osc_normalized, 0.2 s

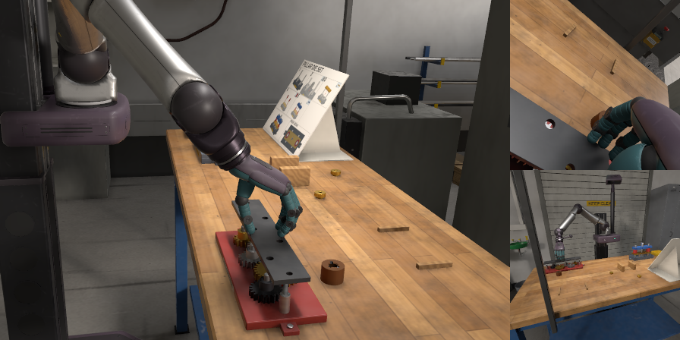R 383 -494 93, 1 0 -100, 100 -2 1, 38, tips 13 23 124, 21 75 125, 5 79 126, -12 70 122, -28 73 109. Base. Camera 181 -1253 447, 22 92 -31, 97 -22 4

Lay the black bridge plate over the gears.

[-0.006, 0.000, -0.015, -0.006, -0.003, -0.021, 0.51, 0.000, 0.000, 0.000, 0.000, 0.000, 0.000, 0.000, 0.000, 0.000, 0.000, 0.000, 0.000, 0.000, 0.000, 0.000, 0.000, 0.000, 0.000]
